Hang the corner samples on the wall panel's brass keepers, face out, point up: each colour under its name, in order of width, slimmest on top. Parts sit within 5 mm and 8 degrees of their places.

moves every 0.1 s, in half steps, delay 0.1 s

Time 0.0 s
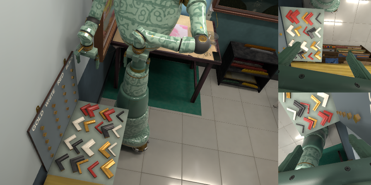C548 R453734503500600501404500529110e451702571 L522711479500600500596500471110e594651469

hold
B500501498
B500504492
B500508484
B501512475
B501516467
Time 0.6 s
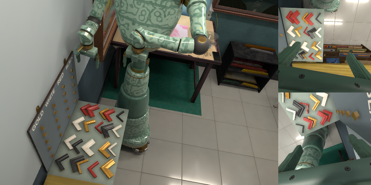C548 R453734505500600501405500533110e452702572 L521711479500600499595500468110e593651467

B501520460
B501524453
B502528446
B502531439
B503533434
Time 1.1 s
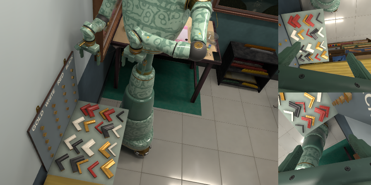C548 R455734515500600501412500548110e465702581 L518711478500600499588500453110e587651455

B503535429
B503537425
R500500500 L500500500 B504539421
B504540419
B504541416
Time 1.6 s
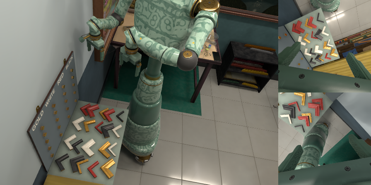C548 R463734531501600501431500573110e494702591 L511711477500600499569500428110e569651432

B504542416
B504542416
B504541417
B504541417
B504540420
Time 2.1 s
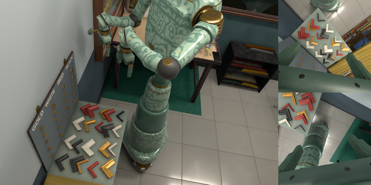C548 R476734545501600501457500590110e524702592 L505711477500600499544500410110e546651418

B503538423
B503537427
B503534431
B503531437
B502528443
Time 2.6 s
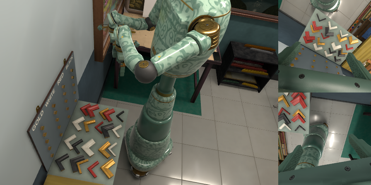C548 R489734552501600500482500598110e548702585 L499711480500600500519500402110e523651412

B501526450
B501522456
B501518464
B501514471
B501510480
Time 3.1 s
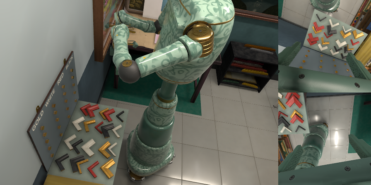C548 R498734555501600500498500600110e561702579 L497711482500600500503500400110e510651411

B500506488
hold
hold
hold
hold
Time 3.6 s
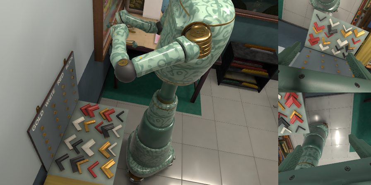C548 R499734555501600500500500600110e562702577 L496711482500600500501500400110e508651411

hold
hold
hold
hold
hold
R500506500e495500520 L500506500e496498501
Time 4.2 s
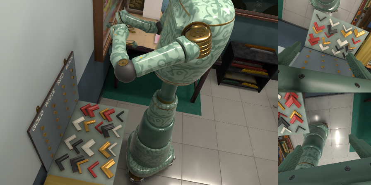C548 R499734555501600500500500600110e562702578 L496711482500600500501500400110e508651411

R500516500e490502540 L500516500e494498500
R500526500e486508547 L500526500e492506500
R500534500e485516545 L502534501e494514502
R502542499e487520543 L502542499e494524502
R500548500e487522539 L502550499e496530501
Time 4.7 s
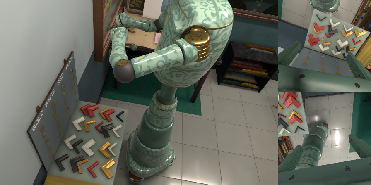C548 R499741555501600501500499600110e559705588 L496718482499600500501500400110e506654411

R500550500e490524532 L502552499e497532503
R500546500e490526525 L500546500e497532503
R500540500e490526523 L500540500e496532501
R502540499e491528521 L500538500e496532501
R502542499e491530519 L502542499e496534501
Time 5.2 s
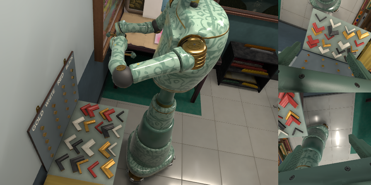C548 R499753555501600501500499600110e557712595 L496731482499600500501500400110e505663411

R500542500e491530519 L502544499e496536501
R500540500e490530517 L500540500e496534501
R502542499e490530517 L500540500e496534501
R500542500e490530515 L502542499e496536501
R500544500e491530515 L502544499e497538503
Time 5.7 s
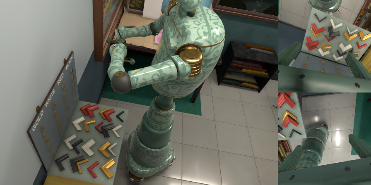C548 R499763555501600501500499600110e554718599 L496741482499600500501500400110e505670412

R500540500e491528513 L500540500e497534503
R501540498e491528513 L500540500e497534503
R502540499e491528513 L502542499e497534503
R500538500e491530513 L502540499e496534501
R500540500e491530513 L500538500e496534501
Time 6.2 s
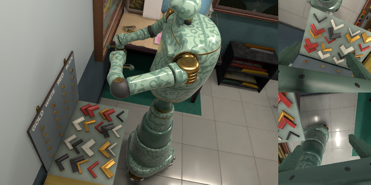C548 R499775555501600501500499600110e552726602 L496753482499600500501500400110e504680412

R500542500e489530513 L500540500e495534503
R500542500e489528513 L502544499e495534503
R502540499e489526513 L502542499e495534503
R502540499e489526513 L500540500e495532503
R500538500e485524514 L500536500e494528502
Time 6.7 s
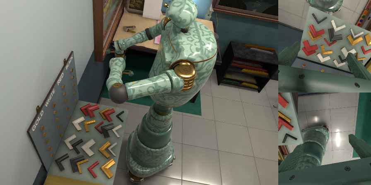C548 R499786555501600500500500600110e549734606 L496764482499600500501500400110e503689413

R500530500e484522517 L502530499e494524502
R500518500e483510515 L502520499e494514502
R502508499e489498511 Le497500503
Re493492506
hold
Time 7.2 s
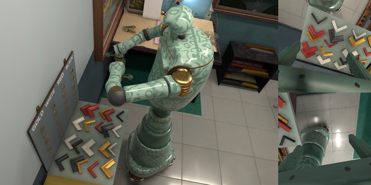C548 R499793555501600500500500600110e545737610 L496770482499600500501500400110e501693413

hold
L500502500
hold
R500504500 L500504500
R500510500e495504503 L502512499e499504502
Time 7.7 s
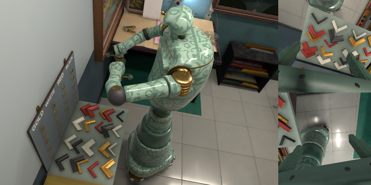C548 R499793555501600500500500600110e545737610 L496770482499600500501500400110e501694413

R500520500e489508507 L502522499e495512503
R500530500e488518509 L500530500e495522503
R501540498e489528507 L500538500e495530503
R502548499e491534506 L500548500499500498500e493538504
R500554500e493538504 L502554499e493544504
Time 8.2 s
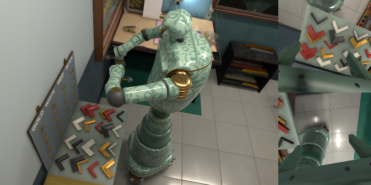C548 R499801555501600500500500600110e543743612 L496779482499600500501500400110e500700414

R500550500e493538504 L500548500e492542502
R500546500e493538504 L500546500e492540502
R502542499e493538504 L500544500e492538502
R502542499e493538504 L502542499e492538500
R500540500e493538504 L502538499e492538500
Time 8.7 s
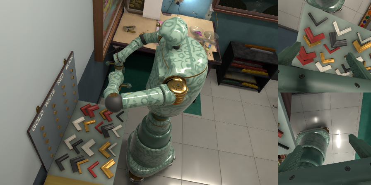C548 R499814555501600501500499600110e541753613 L496792482500600500501500400110e498711415

R500542500e493538504 L500542500e492538500
R502540499e493538504 L500540500e492538500
R502542499e493538504 L500542500e490538501
R500544500499500498500e493540504 L502544499e490540501
R500540500e493540504 L502542499e490538501
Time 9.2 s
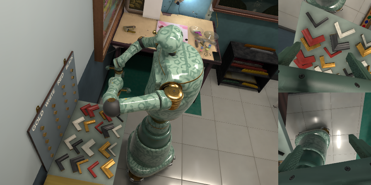C548 R499826555501600500500500600110e539764614 L496803482500600500501500400110e495722415

R500540500e493540504 L500540500e490538501
R502542499e493538506 L500540500e488538501
R502542499e493538506 L502542499e488538501
R500540500e493538506 L502540499e488538501
R500540500e493538504 L500540500e488538503
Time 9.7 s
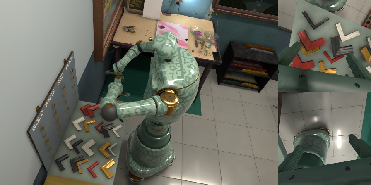C548 R499837555502600500500500600110e537774615 L496814482500600500501500400110e492732416

R500538500e493538504 L500538500e488536503
R500540500e493538504 L500540500e486534504
R500538500e491536506 L500538500e486534504
R500538500e491536506 L502538499e486534504
R500534500e491534506 L502534499e486528504
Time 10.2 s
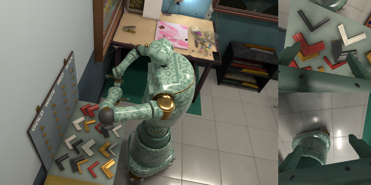C548 R499847555502600500500500600110e535784616 L496825482500600500501500400110e489741416

R500526500501500502500e490530509 L502526499e486522504
R502514499e491520506 L500514500e489510505
Re495506503 Le495500503
R500500500
hold
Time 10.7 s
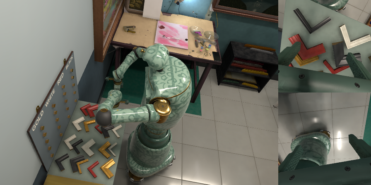C548 R499852555501600500500500600110e533788618 L496829482500600500501500400110e487743417

hold
hold
R501500512500504500500 L500500500500510500500
R500500525500510500500 L499498498501520502500
R501500535500516500500 L498494499500528500500
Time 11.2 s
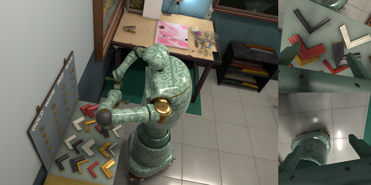C548 R499852556501600500501500600110e533788618 L496830482500600500498500400110e487744417

R503500541500518500500 L495492497500536500500
R504500545500520500500 L493490496500538500500
R507500548500522500500 L493490496500538500500
R509500551500524500500 L489488497500538500500
R512500553500524500500 L488486495500538500500
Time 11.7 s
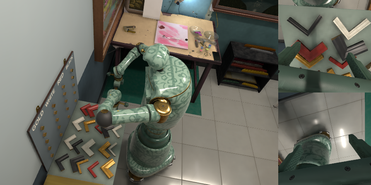C548 R499852567501600500518499598110e540781624 L494828481500600500467500405110e487743415

R514500554500526500500 L488484493500538500500
R516500554500526500500 L486482493500538500500
R518498551500524500500 L484482494500538500500
R519500549500522500500 L483482492500538500460
R520500542500520500500 L483482492500538500460
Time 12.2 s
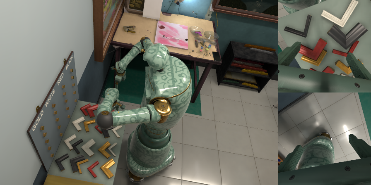C548 R503852581501600500541500591110e548770631 L491823480500600500436500423110e488742412

R519500539500520500500 L483482492500540500460
R517500533500516500500 L483482492501540502460
R515500525500514500500 L483482492501538502469
R510498514 L483482492500538500500
L483482492500538500500
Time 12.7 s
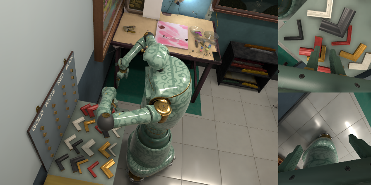C548 R508852591501600500555500583110e553761634 L486818478499600500413499451024e490741409

L481482493500538500500
L483484492500538500500
L484484494500538500500
L484486494500538500500
L483488492500538500500
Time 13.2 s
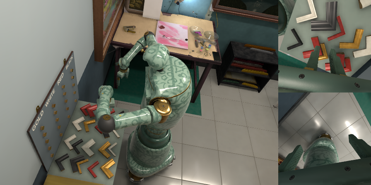C548 R508852592501600500556500583110e553760634 L481813476500600500401500488024e491741405

L485490491500538500500
L486490493500538500500
L486492495501538502500
L488496495501538502500
L490498494500538500500
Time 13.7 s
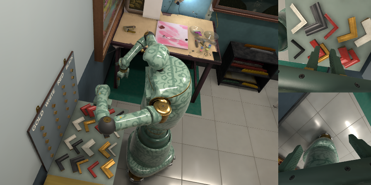C548 R508852592501600500556500583110e553760634 L477811474499600500403499524024e492743404

L491498496500540500500
L493502496500540500500
L495506497500538500500
L496508499500536500500
L498512499500530500500
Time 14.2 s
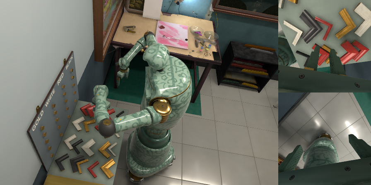C548 R508852592501600500556500583110e553760634 L475812473500600500416500554024e492746403

L500514500501522502500
L500508500501512502500
hold
L500500500
hold
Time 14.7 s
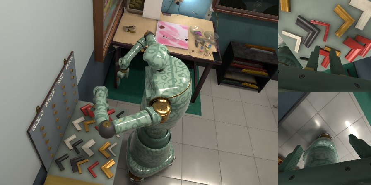C548 R508852592501600500556500583110e553760634 L474814473499600500426500567024e492749403

L500502500
L500516500
L500532500
L500548500
L498560501
L499566502
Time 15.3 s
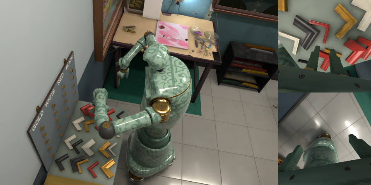C548 R508852592501600500556500583110e553760634 L474822473500600500426500567024e492756404

L499564502500500500500
L500550500
L502534499
L502518499500500500500
L500506500
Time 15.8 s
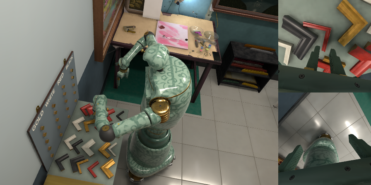C548 R508852592501600500556500583110e553760634 L474836473500600500426500567024e493764405

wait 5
L502498499
hold
hold
hold
L501514502
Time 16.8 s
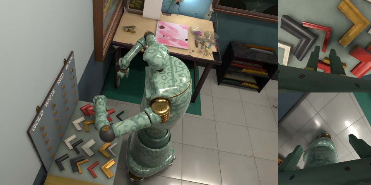C548 R508852592501600500556500583110e553760634 L474836473500600500426500568024e493764405

L502532506502498499500
L501540504
L500538500
L500530500
L500522500
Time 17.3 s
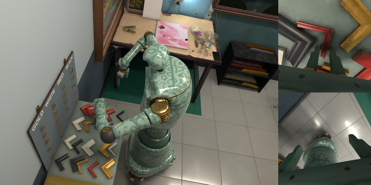C548 R508852592501600500556500583110e553760634 L474844474501600500426500567024e494769407

hold
L502502499
hold
L500500500
L500500500500500500476
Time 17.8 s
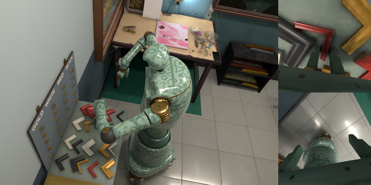C548 R508852592501600500556500583110e553760634 L474847474500600500426500567024e494770407

hold
hold
hold
L500498500
L500492500
L500482500
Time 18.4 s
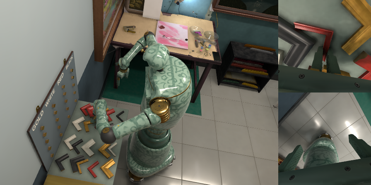C548 R508852592501600500556500583110e553760634 L474846474500600500426500567010e494771407

L498468499500500506500
L494454500500502515500
L487446499500502525500
L481440499501504535500
L475432500502504539500
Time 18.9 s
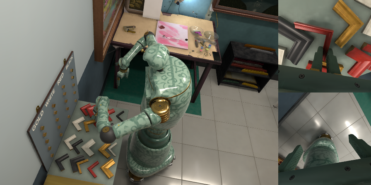C548 R508852592501600500556500583110e553760634 L471834474483599501428487568010e493763404

L471424499502504539500
L467418500500502539500
L465412499500502539500
L463406500500504539500
L458402499502504539500
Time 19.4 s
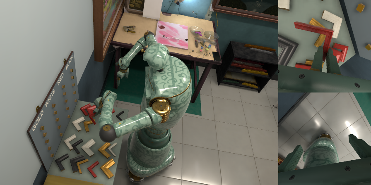C548 R508852592501600500556500583110e553760634 L462811474449586504440462570010e494753400

L456400499502504539500
L456398499500504539500
L457396501500502539500
L457398501502502539500
L457400501502504539500
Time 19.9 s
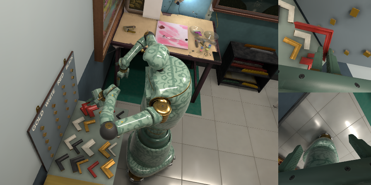C548 R508852592501600500556500583110e553760634 L451787474425565506457444571010e494745398

L457402501500504539500
L457406501500504539500
L461412500502504539500
L463420502503504541500
L465426501503504541500
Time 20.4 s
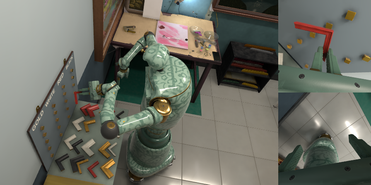C548 R508852592501600500556500583110e553760634 L439760474406532510485431571010e496740396

L469436502502504539500
L472446503502502539500
L476464504502502532500
L480480503500502523500
L490494501499502513500
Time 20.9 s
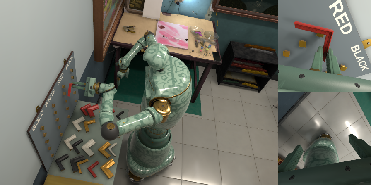C548 R508852592501600500556500583110e553760634 L432748475401502513508429570010e496742396

L498498501
hold
hold
L485502500e499492502
L469502500
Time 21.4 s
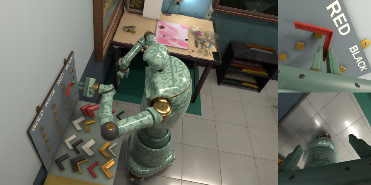C548 R508852592501600500556500583110e553760634 L430748475401500513510430570010e496742396

R500500500 L464502503
L468502504
L472502503
L476502502
L486506502
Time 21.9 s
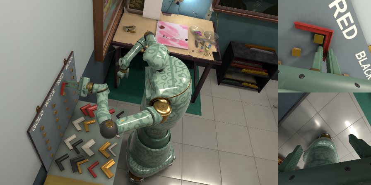C548 R508852592501600500556500583110e553760634 L421748476401500513510430570010e494742399

L496508501
L498512501
L498514499
hold
L498504499
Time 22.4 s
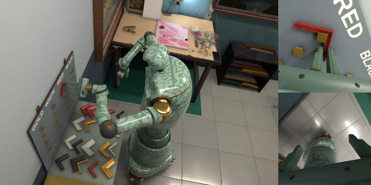C548 R508852592501600500556500583110e553760634 L421751476401500513510430571010e494743399

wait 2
L500502500500500500510
L500500500
L502498499
L506496500
L512498499
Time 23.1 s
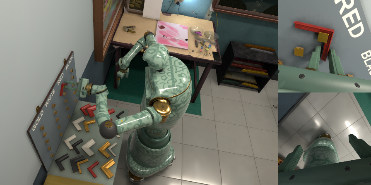C548 R508852592501600500556500583110e553760634 L421751476401500513510430571020e494743399

L518500497
L532500496500500494500e507490488
L547504496498500486500
L555514498495500474500
L556528502495500466520
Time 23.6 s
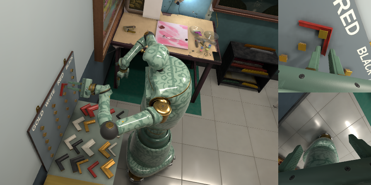C548 R508852592501600500556500583110e553760634 L429752475401507513505430571020e496741396

L556542510494500462500
L560554515494500460500
L561566521496500460500e489490520
L564574524496500460500e485492529
L566582530494500460500
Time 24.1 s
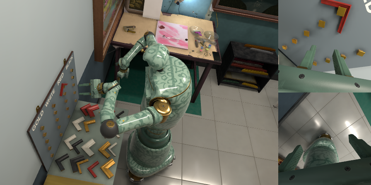C548 R508852592501600500556500583110e553760634 L443763478408537513484435574040e495739399

L565588533494500460500
L565592533494500460500
L565594534496502462500
L563594535496502462500
L563596535496500460500
